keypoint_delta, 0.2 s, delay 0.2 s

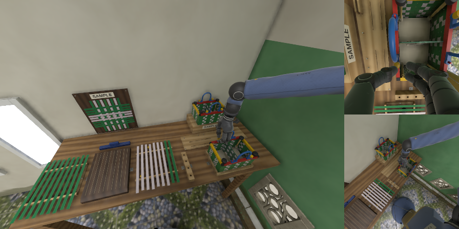R 327 631 497, 1 100 -1, 13 -2 -99, 18, tips 0 -21 177, 15 20 178, -15 19 178. Base. Camera 826, 0 65 76, 100 0 0

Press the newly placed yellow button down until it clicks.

R506501489497499496495500505t500500500i500500501m500500500 B500500500
